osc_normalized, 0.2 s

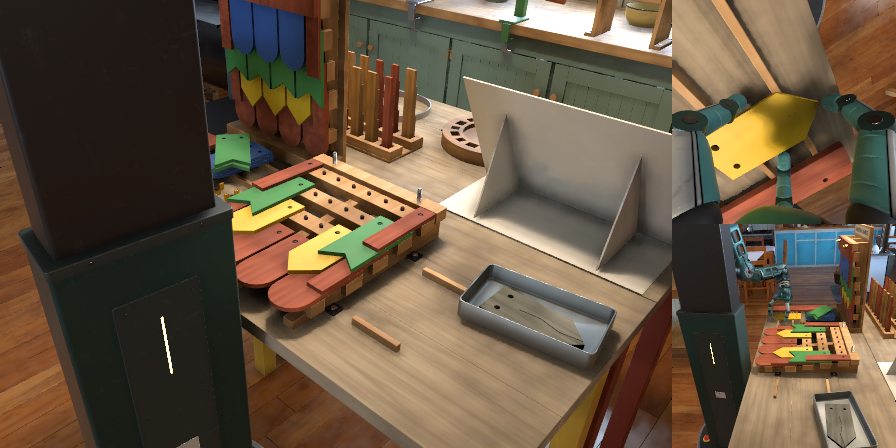R 315 -178 29, -2 17 -98, 79 60 9, 100, tips 0 -57 153, 50 29 153, -51 30 152. Base. Camera -787 204 633, 66 -53 -53, -62 -79 1

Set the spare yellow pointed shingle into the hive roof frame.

[0.000, 0.000, 0.000, 0.000, 0.000, 0.000, -0.20, 0.000, 0.040, 0.001, 0.000, 0.000, 0.000, 0.073, -0.040, 0.000, 0.000, 0.000, 0.000]
